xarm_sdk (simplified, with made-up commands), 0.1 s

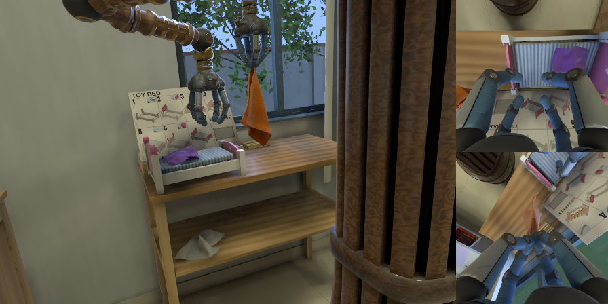R 720 -67 1154, 0 0 -100, 99 -11 0, 0, tips 0 -5 176, 12 -1 180, 0 12 178, -12 1 178. L 648 163 965, 0 0 -100, -69 73 0, 61, tips 0 40 179, 40 0 179, 0 -40 179, -40 0 179. Base. Camera -446 514 1144, 90 -34 -26, -37 -92 -8
right.set_servo_cartesian([720.2, -66.7, 1154.5, -179.9, 0.3, 83.5])
right.set_gripper_position(0)
right.move_thumb(0.0, -5.5, 175.9)
right.move_index(12.4, -1.4, 179.8)
right.move_middle(-0.2, 12.2, 178.3)
right.move_ring(-11.7, 1.0, 177.6)
left.set_servo_cartesian([647.9, 163.0, 965.2, 179.9, 0.2, -136.5])
left.set_gripper_position(264)
left.move_thumb(0.0, 40.1, 178.8)
left.move_index(40.0, -0.2, 179.1)
left.move_middle(-0.1, -40.1, 178.8)
left.move_ring(-39.9, -0.1, 178.7)
base.move(0.0, 0.0, 0.0)

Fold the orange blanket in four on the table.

right.set_servo_cartesian([724.6, -78.2, 1147.6, -179.7, 0.0, 80.8])
right.move_thumb(0.0, 9.3, 165.9)
right.move_index(-18.7, 0.0, 158.3)
right.move_middle(-0.5, -15.1, 159.6)
right.move_ring(14.7, 0.1, 159.2)
left.set_servo_cartesian([648.0, 163.1, 965.4, 179.8, 0.3, -136.5])
left.move_thumb(0.0, 40.2, 178.4)
left.move_index(39.6, 0.0, 179.3)
left.move_middle(0.0, -40.5, 178.6)
left.move_ring(-40.6, 0.3, 179.3)
